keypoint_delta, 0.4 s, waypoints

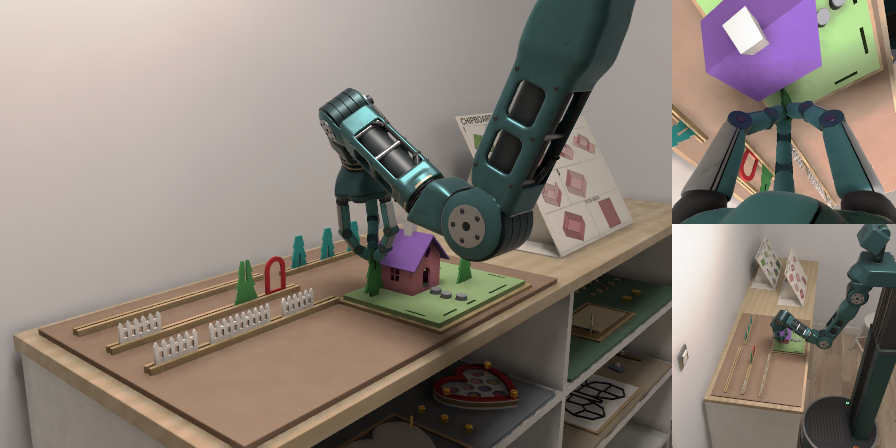R 57 294 1051, 12 99 6, -21 8 -97, 0, tips 0 -6 152, 10 6 152, -6 3 152. Base. Camera 1193, 0 23 97, 100 1 0

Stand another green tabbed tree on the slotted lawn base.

R500506501502499507499500494t500514492i480488487m518489487 B500500500
